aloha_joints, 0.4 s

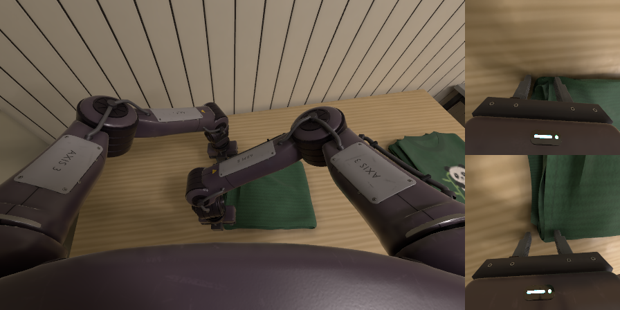R joints 72 -7 -122 87 -69 -16 8, 288 32 17, 0 -14 -99, -1 -99 14, 47. L joints 75 5 -120 55 -49 10 -35, 534 21 17, -1 -15 -99, -1 -99 15, 47. Torso joints 840. Base. Head 0 58. Camera 125 1 736, 53 0 -85, 0 -100 0
[1.316, 0.083, -2.088, 0.952, -0.860, 0.173, -0.609, 0.43, 1.252, -0.130, -2.122, 1.517, -1.197, -0.278, 0.138, 0.43, 0.840, 0.000, 0.000, 0.000, -0.003, 1.012]

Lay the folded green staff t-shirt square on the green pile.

[1.310, 0.099, -2.076, 0.969, -0.834, 0.166, -0.612, 0.35, 1.249, -0.139, -2.129, 1.505, -1.221, -0.269, 0.144, 0.35, 0.839, 0.000, 0.000, 0.000, -0.005, 1.011]
